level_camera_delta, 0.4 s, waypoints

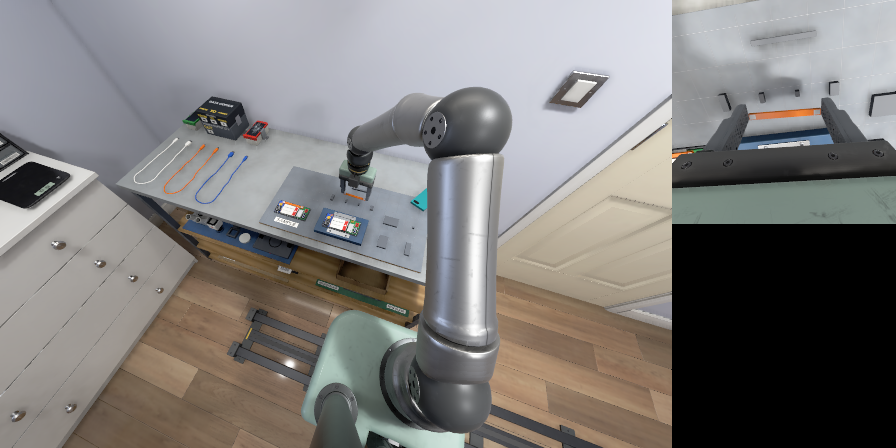R 69 635 531, 0 100 1, 93 0 -38, 81. Base. Camera 707, 0 85 53, 100 0 0

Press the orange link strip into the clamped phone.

R459506429499495500490 B500500500
